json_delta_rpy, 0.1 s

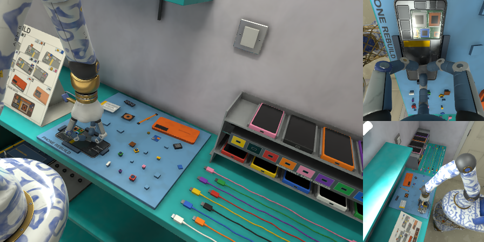R 400 81 834, 0 -1 -100, 86 -51 0, 20, tips 0 -20 133, 14 8 133, -16 9 133. Base. Camera -34 -390 1375, 76 30 -57, 47 -87 17

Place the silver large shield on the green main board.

{"arm": {"position": {"x": -0.9, "y": 21.9, "z": -0.7}, "grip": 0.04}}
